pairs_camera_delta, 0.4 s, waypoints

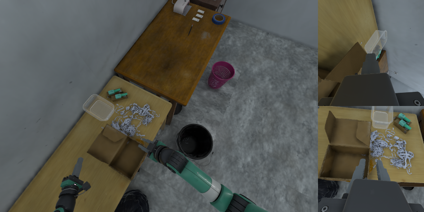R -80 186 705, -60 -7 80, 50 -81 31, 25. L -400 277 721, -15 -58 80, -43 -69 -58, 0. Base. Head -24 69. Camera 1716, 0 -36 -93

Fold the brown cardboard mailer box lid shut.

R: position x=+0 y=+40 z=+102 | L: position x=-1 y=+39 z=+101 grip=+1 | base forward=+0 left=+0 turn_left=+0.0
